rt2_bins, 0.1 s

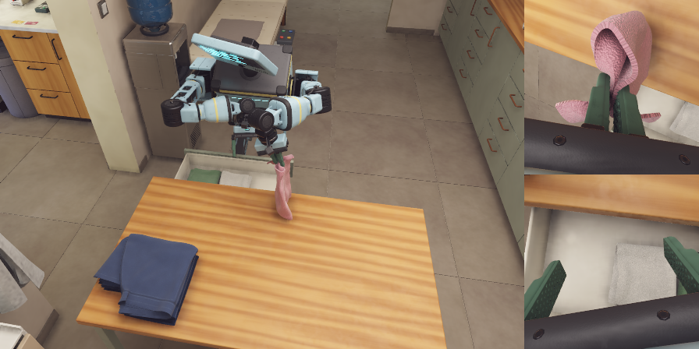R 410 30 919, 53 10 -84, 32 -94 9, 101. L 613 204 1064, 0 35 -94, 0 -94 -35, 6. Base. Camera 1671 326 2033, -71 -13 -69, -17 98 0

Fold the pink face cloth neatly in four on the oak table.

0 128 128 128 128 128 128 21 128 119 125 129 128 128 255 128 128 128
